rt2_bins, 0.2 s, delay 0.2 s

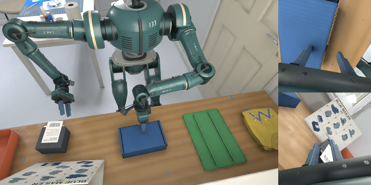R 333 -415 860, 97 16 -17, 22 -43 87, 30. L 430 -44 812, 17 1 -99, -99 -4 -17, 70. Base. Camera 820 -127 1576, -61 11 -79, 18 98 0

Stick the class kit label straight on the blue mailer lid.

0 122 112 127 100 128 135 185 150 127 146 124 136 128 217 128 128 128
